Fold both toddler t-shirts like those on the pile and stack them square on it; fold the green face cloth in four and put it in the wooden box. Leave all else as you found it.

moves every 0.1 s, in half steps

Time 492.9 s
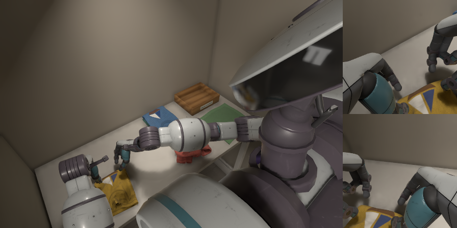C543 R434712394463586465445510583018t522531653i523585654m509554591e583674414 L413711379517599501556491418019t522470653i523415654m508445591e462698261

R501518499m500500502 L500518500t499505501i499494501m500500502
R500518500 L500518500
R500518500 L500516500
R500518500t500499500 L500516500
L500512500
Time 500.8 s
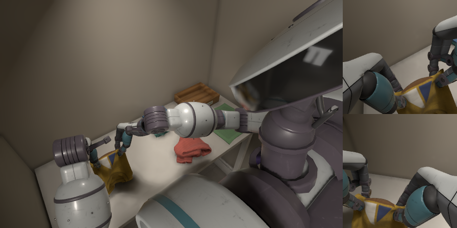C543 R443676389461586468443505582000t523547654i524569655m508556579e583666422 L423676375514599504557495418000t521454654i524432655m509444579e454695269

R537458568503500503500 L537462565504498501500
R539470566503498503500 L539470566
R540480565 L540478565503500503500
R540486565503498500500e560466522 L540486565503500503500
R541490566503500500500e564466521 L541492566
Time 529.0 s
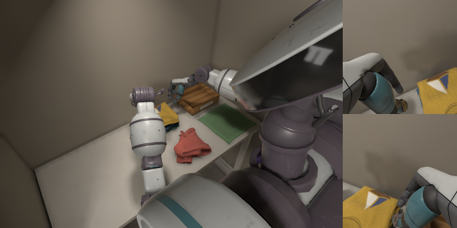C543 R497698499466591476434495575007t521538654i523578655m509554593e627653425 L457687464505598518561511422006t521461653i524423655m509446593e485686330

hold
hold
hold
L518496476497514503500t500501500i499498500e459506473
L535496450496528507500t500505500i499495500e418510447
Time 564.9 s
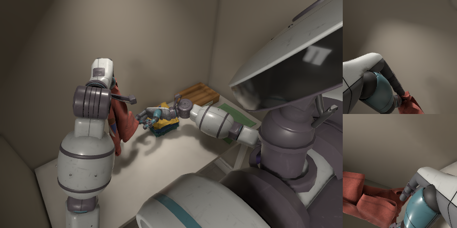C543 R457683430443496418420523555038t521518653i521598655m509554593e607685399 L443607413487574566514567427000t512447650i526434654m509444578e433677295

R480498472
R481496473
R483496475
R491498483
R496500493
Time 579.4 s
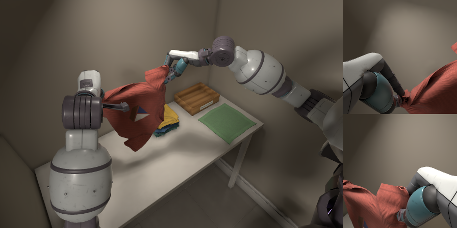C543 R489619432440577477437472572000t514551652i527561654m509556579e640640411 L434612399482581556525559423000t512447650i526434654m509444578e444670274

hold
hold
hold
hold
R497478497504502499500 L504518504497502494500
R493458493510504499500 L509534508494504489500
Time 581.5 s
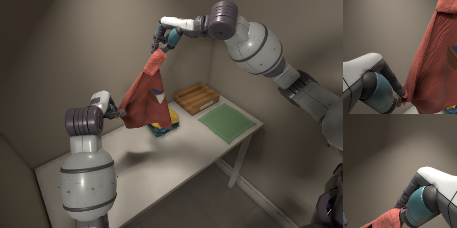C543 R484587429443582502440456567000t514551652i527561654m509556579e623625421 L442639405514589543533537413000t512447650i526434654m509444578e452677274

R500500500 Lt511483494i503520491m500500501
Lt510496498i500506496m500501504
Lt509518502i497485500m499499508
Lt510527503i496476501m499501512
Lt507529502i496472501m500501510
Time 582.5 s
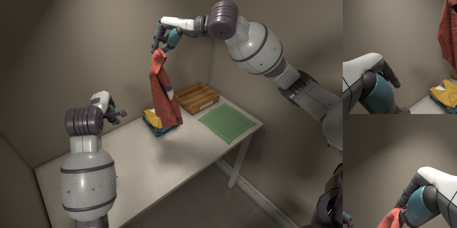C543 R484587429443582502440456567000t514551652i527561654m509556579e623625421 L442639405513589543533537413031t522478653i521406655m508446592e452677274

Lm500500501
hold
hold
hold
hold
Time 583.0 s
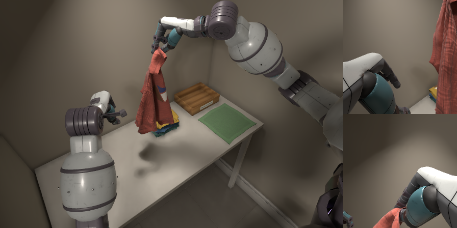C543 R484587429443582502440456567000t514551652i527561654m509556579e623625421 L442639405513589543533537413031t522477653i521406655m508446593e452677274

hold
hold
hold
L493498487499500490500
L483496475500500480500
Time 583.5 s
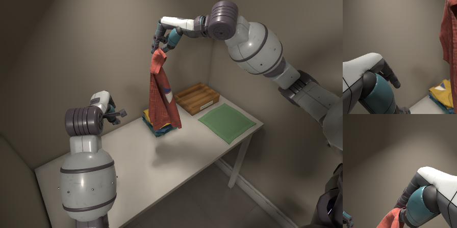C543 R484587429442582502440456567000t514551652i527561654m509556579e623625421 L442639404515589543534536413031t522477653i521406655m508446593e452677274

L477494466500500475500
L480496466500500472500
L481494468498500473500
L480496469500500475500
L480494469500500475500
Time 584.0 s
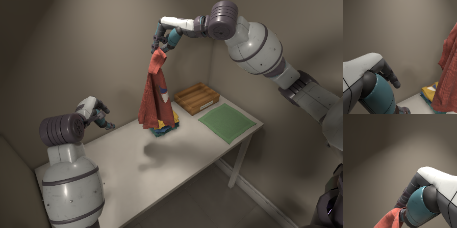C543 R484587429442582502440456567000t514551652i527561654m509556579e623625421 L438637396535584542541527413031t522477653i521406655m508446593e451678270

L480496469500500475500
L487496479
L494500492499500493500
hold
L501500501
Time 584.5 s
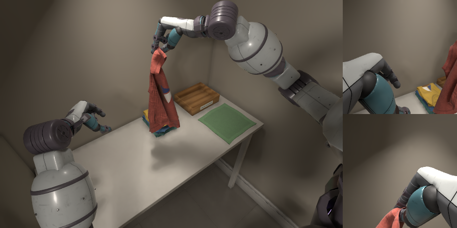C543 R484587429443582502440456567000t514551652i527561654m509556579e623625421 L435637391545579542544521413031t522477653i521406655m508446593e451678268

hold
hold
hold
hold
hold
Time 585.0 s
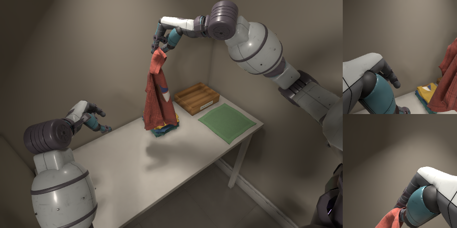C543 R484587429443582502440456567000t514551652i527561654m509556579e623625421 L435637391545579542544521413031t522477653i521406655m508446593e451678268

hold
hold
hold
hold
hold
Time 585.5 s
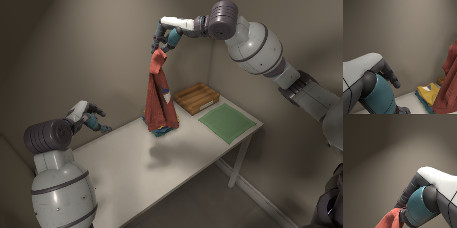C543 R484587429443582502440456567000t514551652i527561654m509556579e623625421 L435637392545579542544521413031t522477653i521406655m508446593e451678268

hold
hold
hold
hold
hold
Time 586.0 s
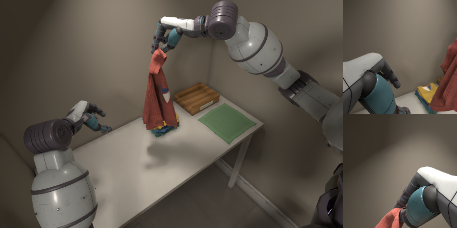C543 R484587429443582502440456567000t514551652i527561654m509556579e623625421 L435637392545579542544521413031t522477653i521406655m508446593e451678268

hold
hold
hold
hold
hold
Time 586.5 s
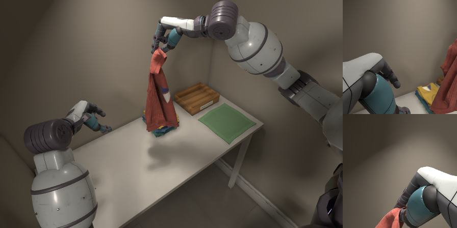C543 R484587429443582502440456567000t514551652i527561654m509556579e623625421 L435637392545579542544521413031t522477653i521406655m508446593e451678268

hold
hold
hold
hold
hold
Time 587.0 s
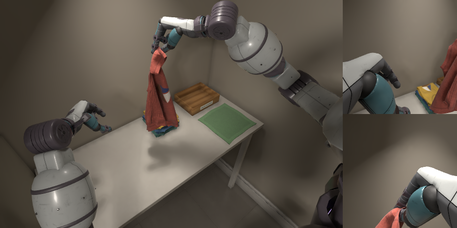C543 R484587429443582502440456567000t514551652i527561654m509556579e623625421 L435637392545579542544521413031t522477653i521406655m508446593e451678268

hold
hold
hold
hold
hold
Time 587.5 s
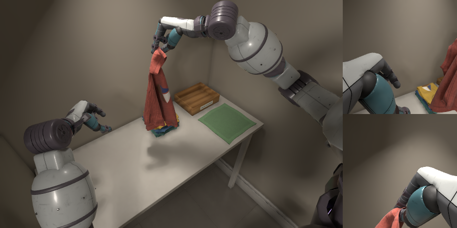C543 R484587429443582502440456567000t514551652i527561654m509556579e623625421 L435637392545579542544521413031t522477653i521406655m508446593e451678268

hold
hold
hold
hold
hold
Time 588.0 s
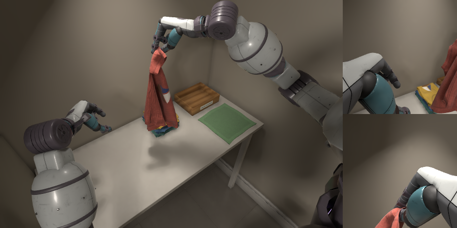C543 R484587429443582502440456567000t514551652i527561654m509556579e623625421 L435637392545579542544521413031t522477653i521406655m508446593e451678268

L503512503504502487500t500503500i500497500e521516504
L507524504508504474500t500505500i500495500
L509534506511504466500i500496500
L509532506511504466500
L509530506511504466500
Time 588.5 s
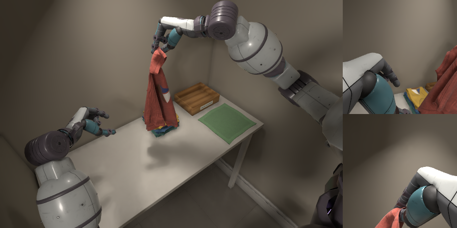C543 R484587429443582502440456567000t514551652i527561654m509556579e623625421 L438642393563564545546517413037t521482653i521402655m508446593e459684269

L511532506510504467500
L513532507510504467500
L513534507510504467500
L510532507511504466500e535522493
L510534507511502466500e522518480
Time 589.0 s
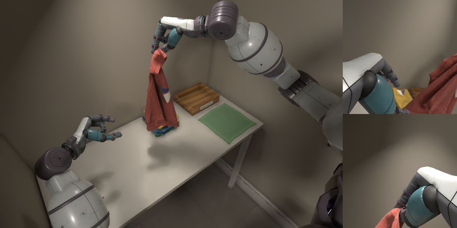C543 R484587429443582502440456567000t514551652i527561654m509556579e623625421 L441649395579539547547512412037t521482653i521402655m508446593e470690269

L510532507512502467500e525516483
L511534506510504467500e524516484
L513532507511504466500e520512483
L514536506510504467500e513512476
L513534507511504466500e514510477
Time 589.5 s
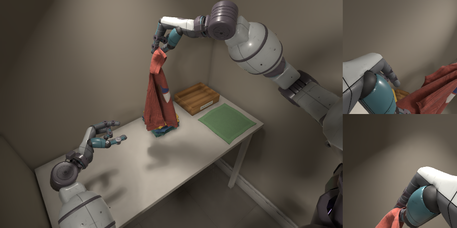C543 R484587429442582502440456567000t514551652i527561654m509556579e623625421 L445656396588510547546507412037t522482653i521402655m508446593e474694264

L513532507511504466500e513510482
L513532507511502466500e515510484
L516534507510502467500e517510489
L516532507510504467500e518508493
L516532507510504470500e517508497
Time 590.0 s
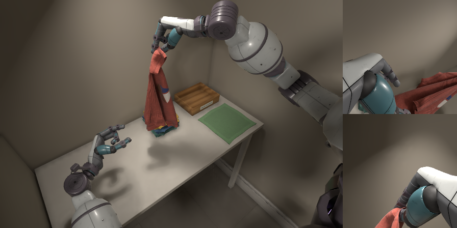C543 R484586429443582502440456567000t514551652i527561654m509556579e623625421 L448663398588481543544501410037t522482653i521402655m508446593e478696261

L509522506507502479500e513506498
hold
hold
hold
hold
hold
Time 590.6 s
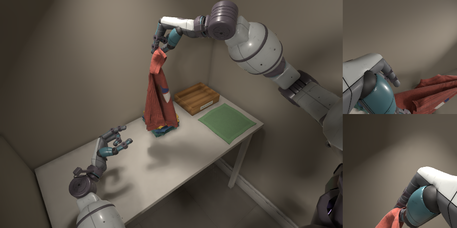C543 R484587429443582502440456567000t514551652i527561654m509556579e623625421 L449664398587474542544500410037t521482653i521402655m508446593e479697260

hold
hold
L523488511
L545476522e501502496
L557472528e491498489
L551476525e491498492
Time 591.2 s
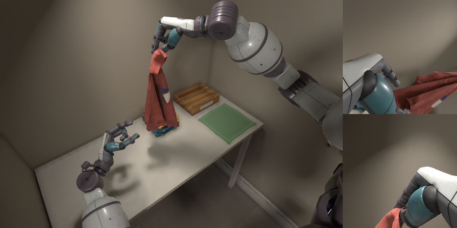C543 R484587429442582502440456567000t514551652i527561654m509556579e623625421 L457660402587474542544500410037t521482653i521402655m508446593e479697260

L545480522
L544484521
L538486518
L535486518
L530490515
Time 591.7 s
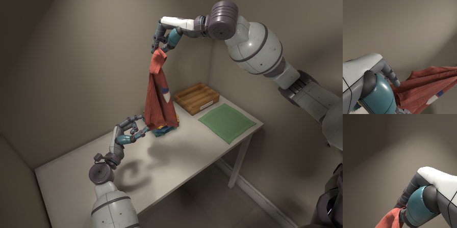C543 R484587429443582502440456567000t514551652i527561654m509556579e623625421 L467656407587474542544500410037t521482653i521402655m508446593e481697261

L528492514e491496497
L526494511e482494490
L520494508e480494492
L511498506e490498496
hold
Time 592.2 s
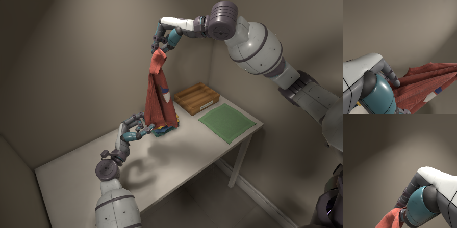C543 R484587429443582502440456567000t514551652i527561654m509556579e623625421 L472655410587474542544500410037t521482653i521402655m508446593e479697260

hold
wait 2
Lt500495500i500503500
Lt500494500i500505500
Lt500494500i500505500
Lt500496500i500505500
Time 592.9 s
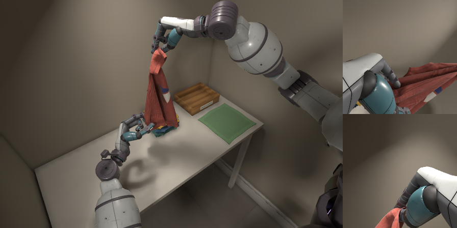C543 R484587429443582502440456567000t514551652i527561654m509556579e623625421 L472655410587474542544500410030t522477653i522406655m508446593e479697260

Lt500497500i501505500
Lt500497500i501505500
Lt500497500i501505500
Lt500497500i500505500
Lt500497500i500505500
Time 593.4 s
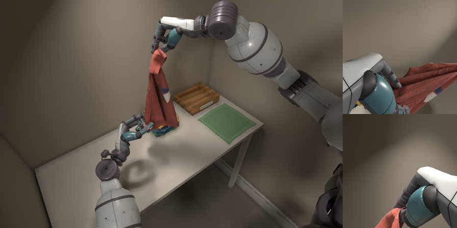C543 R484587429443582502440456567000t514551652i527561654m509556579e623625421 L472655410587474542544500410023t521473653i523412655m508446593e479697260

Lt500497500i500505500
Lt500496500i501505500
Lt500496500i501505500
Lt500496500i501505500
Lt500496500i500505500
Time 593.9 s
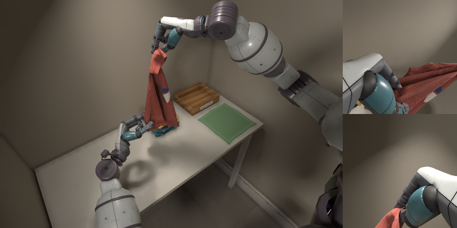C543 R484587429443582502440456567000t514551652i527561654m509556579e623625421 L472655410587474542544500410015t522468653i524420655m508446593e479697260

Lt500496500i500505500
Lt500496500i500505500
Lt500496500i501505500
Lt500496500i501505500
Lt500496500i501505500
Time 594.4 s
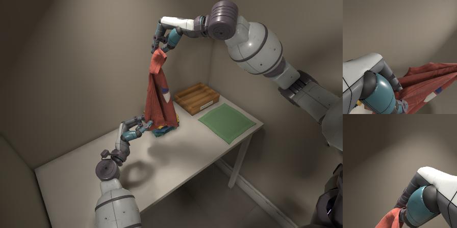C543 R484587429443582502440456567000t514551652i527561654m509556579e623625421 L472655410587474542544500410004t522462653i524428655m508446593e479697260

Lt499496500i500505500
Lt499496500i500505500
Lt499495500i500505500
Lt500495500i501506499
Lt500495500
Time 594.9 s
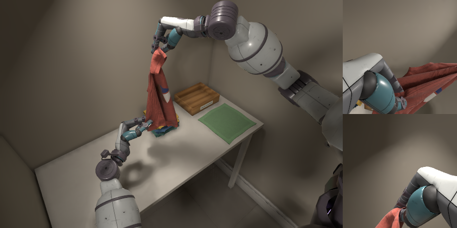C543 R484587429443582502440456567000t514551652i527561654m509556579e623625421 L472655410587474542544500410000t521456653i525435655m508446593e479697260

Lt500494500
Lt500495499i500502499
Lt501489496i502511496m500500498
Lt503480493i504521492m500501496
Lt503470489i505527488
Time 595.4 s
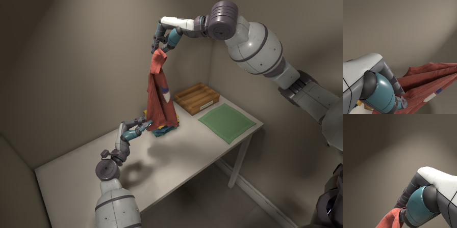C543 R484587429443582502440456567000t514551652i527561654m509556579e623625421 L472655410587474542544500410000t521457654i525437654m508446592e479697260

Lt503470489m500500496
Lm500500496
Lm500500496
Lm500500496
Lm500500496
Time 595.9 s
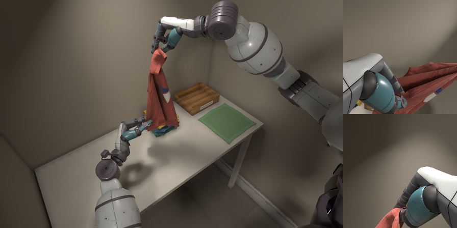C543 R484587429443582502440456567000t514551652i527561654m509556579e623625421 L472655410587474542544500410000t521456654i525436655m509446585e479697260

Lm500500496
Lm500500496
Lm500499497
hold
Lm500498499
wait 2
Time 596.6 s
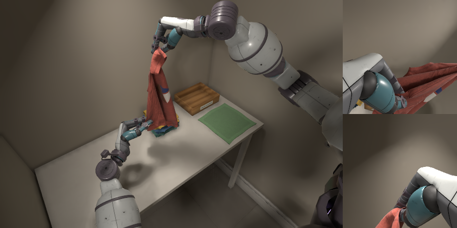C543 R484587429443582502440456567000t514551652i527561654m509556579e623625421 L472655410587474542544500410000t521456654i525436655m509444579e479697260

hold
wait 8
R489500506501496499500 L496490493497492511500
R477500509504492499500 L493480484493484521500
R470500510507490499500 L490472479493480527500
R469502509507490499500 L490474479493480527500
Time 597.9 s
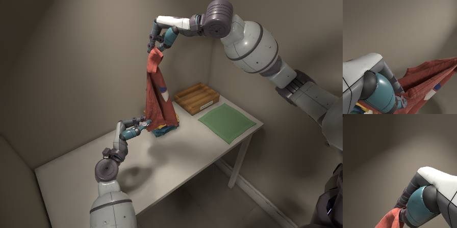C543 R480587430443582502436455563000t513551652i527561654m509556579e620625422 L471652407585488552553504415000t521456654i525436655m509444579e473695254

R470504510506490497500 L491472480495480525500
R472506512506492497500 L490472482495480525500
R470504513506492500500 L493474482493482527500
R470504510506490500500 L491474480493482527500
R470506510507490499500 L491472480493482527500
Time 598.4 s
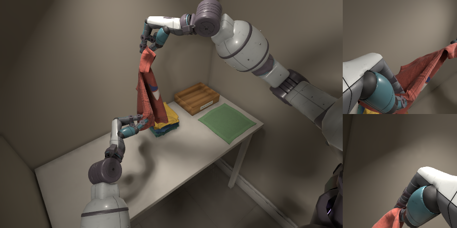C543 R472588433445583501431453555000t513551652i527561654m509556579e615624422 L468646403575509565564513424000t521456654i525436655m509444579e462690244

R469506509507490499500 L493474482493480527500
R470508510506490497500 L493474482495480528500
R470506510506490497500 L493476482496480527500
R470508510507490499500 L493478482495480525500
R468508510506490500500 L493478482493480527500
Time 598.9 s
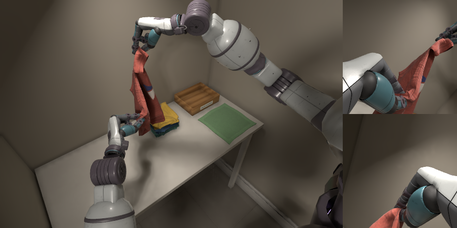C543 R465590435446584501425452545000t513551652i527561654m509556579e609624423 L465640398558529576572525436000t521456654i525436655m509444579e466692242

R468508507506490500500 L493476482493480527500
R469508509507490499500 L491476483493482527500
R469510509507492499500 L491480483493482527500
R468510507506490497500 L493480482493480527500
R468510507506490500500 L493482482492478523500
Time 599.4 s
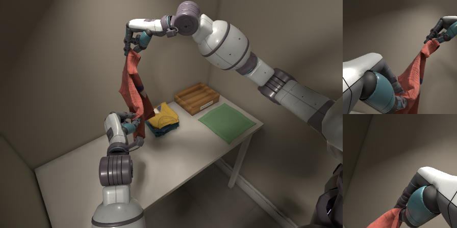C543 R456592437448585500420451536000t513551651i527561654m509556579e602623423 L462636394536544582575539447000t521456654i525436655m509444579e471695245

R469510509507490501500 L493480482492476517500
R469512509507492504500 L491480483492472511500
R469514509506492506500 L493482482492470506500
R468516507507490507500 L491482483492468503500
R468518507507490507500 L491482483492468503500e530506544
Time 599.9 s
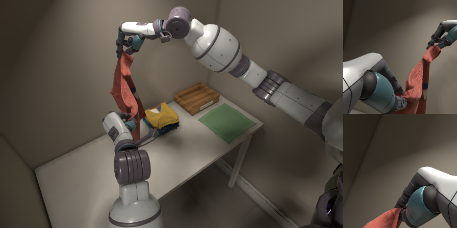C543 R449595439445583501420447528000t513551651i527561654m509556579e597625422 L459632390514552584583541461000t521456654i525436655m509444579e482699253

R466522506507490507500 L491482483492466503500e502496535
R466524506507490507500 L490482482490466501500e480488531
R465526505507490507500 L487484482490466501500e476484536
R466526506507492507500 L489482483490468501500e485486544
R468530507507492507500 L489486483490468501500e483484545
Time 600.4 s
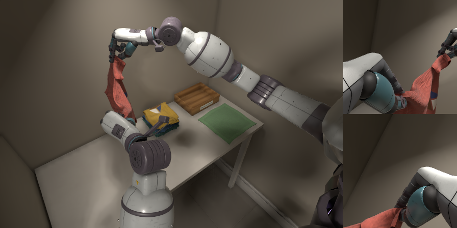C543 R439602441440580501421441516000t513551651i527561654m509556579e592628420 L455628384487558580591540485000t521455654i525436655m509444579e480697262

R468530504507490507500t511522492 L490484485490468501500e475480545
R466528506507490507500 L487484485492466503500e476478550
R465530505507490507500 L487484485490466501500e475476551
R465536505506490506500 L487488485490468501500e483478554
R465530505507490507500 L487484485490468501500e492478557
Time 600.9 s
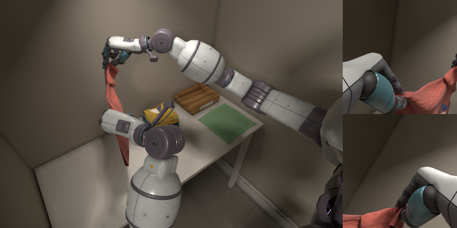C543 R430609442435576499424436505000t512552651i527560654m509556579e586632417 L450624379465563569591541509000t521455654i525436655m509444579e475692273

R466534506507492507500 L487488485490468501500
R468532504506492506500 L489486486490468501500
R479518502504494504500 L491490492493480501500
R490506501
hold
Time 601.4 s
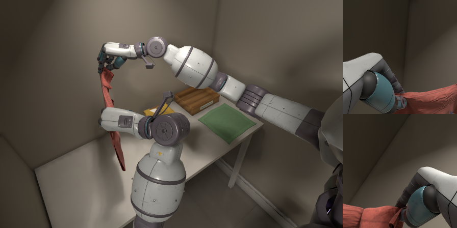C543 R425614443433574499426433499000t512552651i527560654m509556579e580635415 L447622376453566558588542522000t521455654i525436655m509444579e476689283

hold
hold
hold
hold
L500500500500498500500
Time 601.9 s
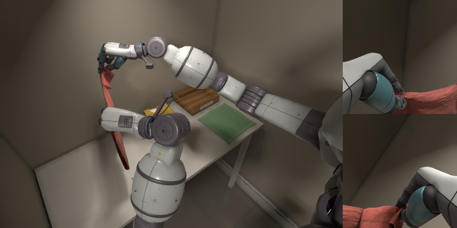C543 R425614443433574499426433499000t512552651i527560654m509556579e580635415 L448622376453566558588542522000t521455654i525436655m509444579e476689283

hold
L500500500
hold
hold
hold
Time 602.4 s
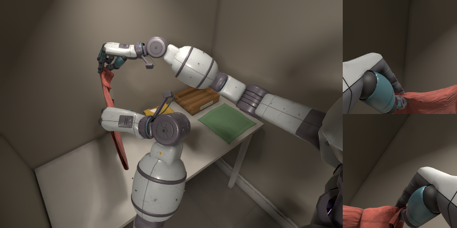C543 R425614443433574499426433499000t512552651i527560654m509556579e580635415 L448622376453566558588542523000t521455654i525436655m509444579e476689283

hold
hold
hold
hold
hold
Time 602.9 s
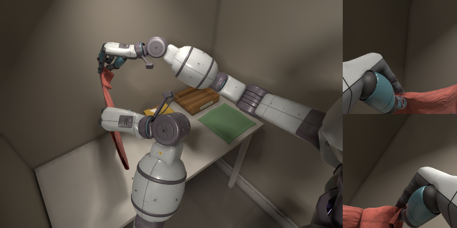C543 R425614443433574499426433499000t512552651i527560654m509556579e580635415 L448622376453566558588542523000t521455654i525436655m509444579e476689283

hold
hold
hold
hold
hold
hold
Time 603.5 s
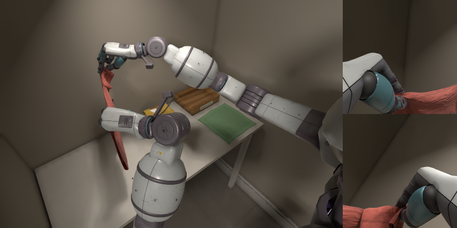C543 R425614443433574499426433499000t512552651i527560654m509556579e580635415 L448622376453566558588542523000t521455654i525436655m509444579e476689283

hold
hold
hold
hold
hold
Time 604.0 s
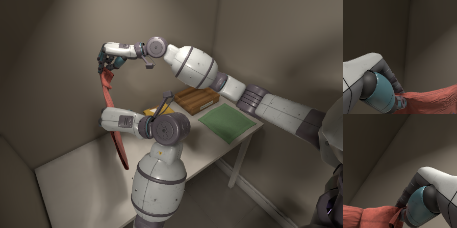C543 R425614443433574499426433499000t512552651i527560654m509556579e580635415 L448622376453566558588542523000t521455654i525436655m509444579e476689283

hold
B500500507
B500500523
B500500542
B500500557
